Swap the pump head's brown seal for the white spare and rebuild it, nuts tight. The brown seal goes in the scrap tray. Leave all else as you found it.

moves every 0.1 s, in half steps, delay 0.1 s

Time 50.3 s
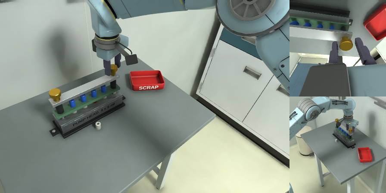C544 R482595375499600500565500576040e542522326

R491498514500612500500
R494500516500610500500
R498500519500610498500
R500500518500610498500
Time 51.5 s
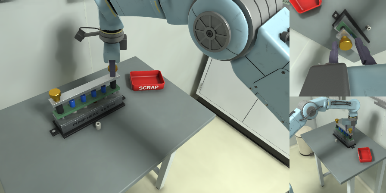C544 R485595383500600500491500400040e534525320

R512500491502598500500
R508500490502578500500
R502500493500548500500
R501500498500520500500
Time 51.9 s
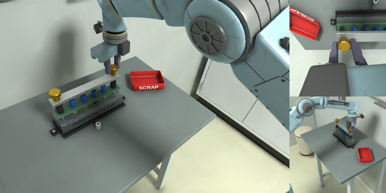C544 R487595381500600500431500427029e532524315

hold
hold
R497500503500470500490
R495500503500440500500
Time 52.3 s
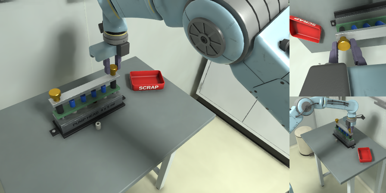C544 R487595380500600500428500431028e531523315

R491500504500416500500
R488500503500398500500
R486500501500388500500
R487500499498390500500
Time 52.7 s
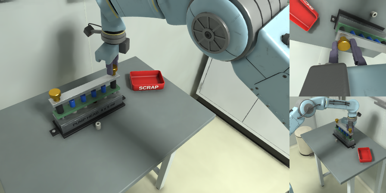C544 R485595381500600500490500400028e534524320

R486500495498390500500
R488500493500388500500
R489500490498390500500
R491500490498388500500
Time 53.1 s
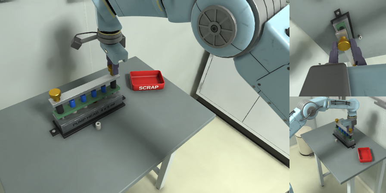C544 R482595381500600500568501426028e537525323

R495500487500390500500
R497500486500390498500
R501500485500390498500
R503500487498390500500e522490515
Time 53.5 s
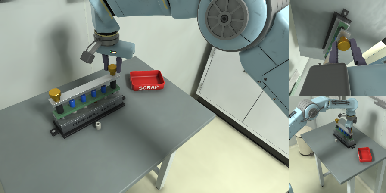C544 R481595378500600500600500501028e539523324

R505500488498390499500e523494517
R507500488500388500500
R510500489500388500500
R513500493500390500500
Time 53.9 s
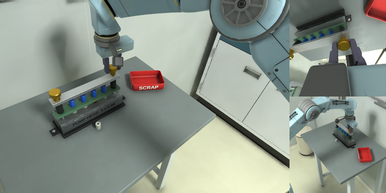C544 R482595375499600500566500575028e544521327

R513502495500392500500
R514502497500394500500
R513502501498394500500
R513502503498394499500
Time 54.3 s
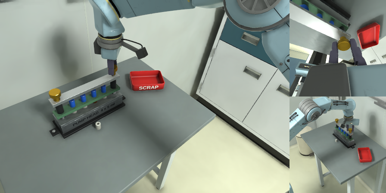C544 R485595374499600500491500600028e549520330

R512500505500396500500e524506523
R510500506500400500500e525510525
R508498508498402500500
R504496509498402500500
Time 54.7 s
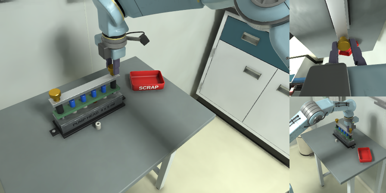C544 R487595376500600500423500564028e554522335

R504494509500408500500e515512519
R502496510500420500500
R502498508498442500500
R499498504500470500500
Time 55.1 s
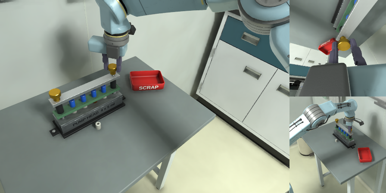C544 R488594378500600500400500506028e556524338

R500500502500492500500
hold
hold
R500486498
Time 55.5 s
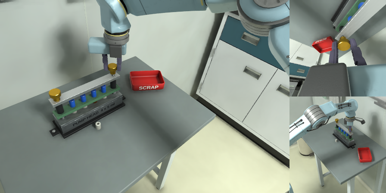C544 R488594378500600500400500498028e556524338

R504474499500502500500
R522480497500514500500
R542498496500532500500
R550516496500558500500e525456486
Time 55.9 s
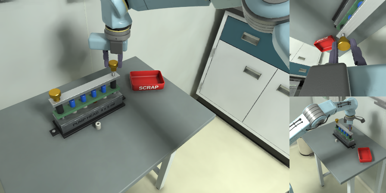C544 R491591378500600500400500505028e560519337

R546530495500580500500e508458475
R538538495500592500500
R532540496500598500500
R524540496502598500500
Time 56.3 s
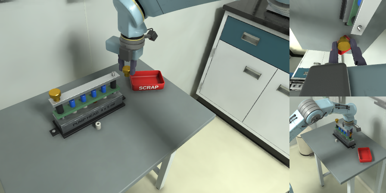C544 R501598376500600499421500562028e562513334

R519540495502598500500
R518542498500600500500
R515542501500598500500
R512548499502598500500
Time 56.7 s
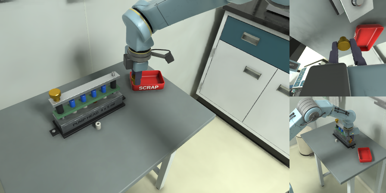C544 R505607376499600500484500599028e558513332

R510552498502596500500
R508556498500584500500
R504556501500566498500
R504546499500542498500
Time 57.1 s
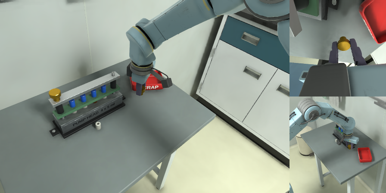C544 R507619375499600500549500587028e552518331

R502530500500518500500
R500514500
hold
R500500498500500500500
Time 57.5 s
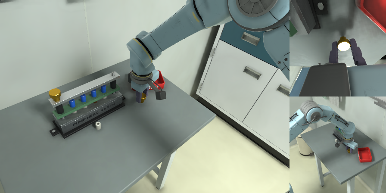C544 R507625375500600500560500580028e551520332

hold
hold
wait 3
R500504502
R499508502
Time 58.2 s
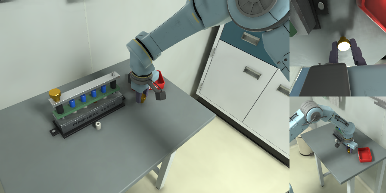C544 R507625375500600500560500580028e551520332

R498512500
R500510500500500500513
R502506500
hold
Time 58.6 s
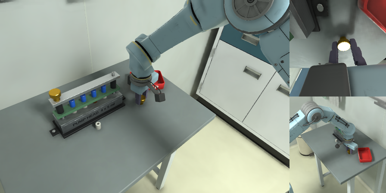C544 R507627376500600500560501580032e550522333

hold
hold
hold
R498490499
R497478497
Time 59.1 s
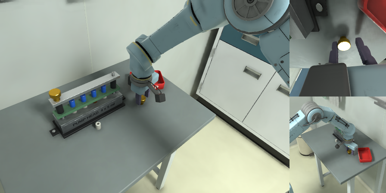C544 R507627375500600500560500580041e550522333

R495458495502504500500
R495440497500510500500
R486420493500534500500
R477412489500560500500
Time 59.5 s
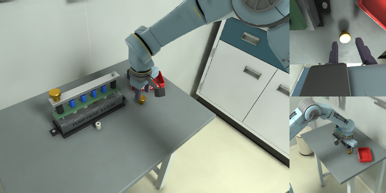C544 R506618375500600500563500578041e551517329

R463418482500578500500
R457432484500588500500
R454448480500590500500
R452456479500594500500
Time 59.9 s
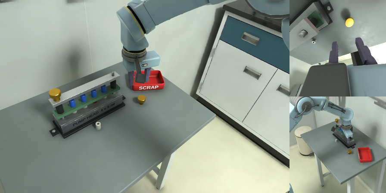C544 R498599371499600500597501525041e545509317

R452464479500594500500
R452470479500594500500
R452476479500592500500
R450478479500594500500
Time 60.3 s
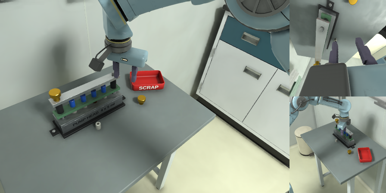C544 R488592367500600500590500456041e536511309

R447480478500594500500
R444482474500594500500
R442486473500594500500
R438488474500592502500
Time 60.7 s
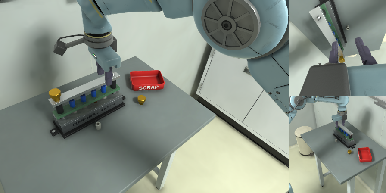C544 R476587362500600500539500408041e527517302

R429492470500590502500
R422496465500584500500
R426506466500564500500
R438512472500540500500
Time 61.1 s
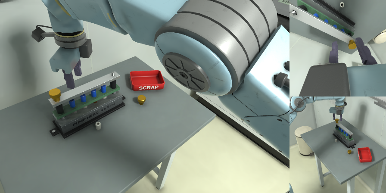C544 R460586355500600499476499403041e519530300

R461516483500520500500
R482518492
R493510498
hold
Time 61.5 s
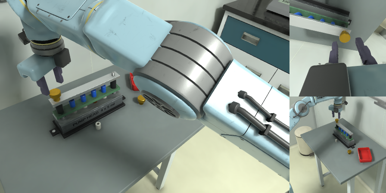C544 R452589352500600499463499407041e516537301

hold
hold
hold
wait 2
R500510500
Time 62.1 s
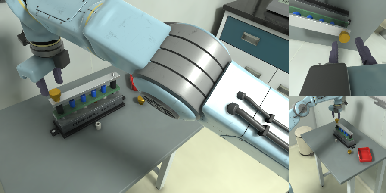C544 R452589352500600499463499407041e516537301

R500520500
R498528500
R498530500
R500524498
